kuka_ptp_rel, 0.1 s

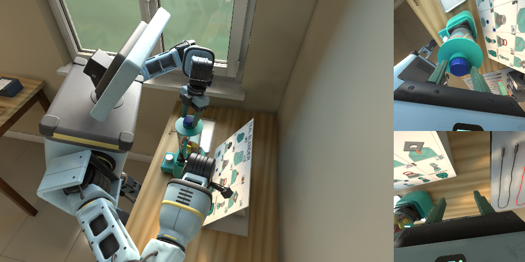R joints 130 61 -96 129 -77 92 -98, 374 -253 252, 0 0 -100, -24 -97 -1, 66. L joints 121 26 -72 110 118 -99 -52, 352 52 345, -20 -16 -97, 60 -80 1, 56. Torso joints 448. Base. Camera 337 -618 1005, 4 68 -74, 100 -5 1

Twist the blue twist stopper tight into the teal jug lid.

R: PTP_REL {A1 -0.08, A2 0.01, A3 -0.06, A4 -0.02, A5 -0.06, A6 -0.05, A7 -0.04}
L: PTP_REL {A1 0.67, A2 -0.11, A3 0.03, A4 -0.51, A5 0.65, A6 -0.21, A7 -0.12}
